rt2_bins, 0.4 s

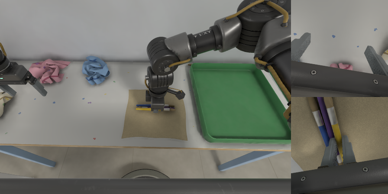R 439 -45 27, 0 0 -100, -100 2 0, 12. L 445 451 137, 0 0 -100, 0 100 0, 110. Base. Head 0 55. Camera 122 0 568, 57 0 -82, 0 -100 0

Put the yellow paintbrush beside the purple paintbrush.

0 128 128 128 128 128 128 192 128 128 128 128 128 128 0 128 128 128 128 128
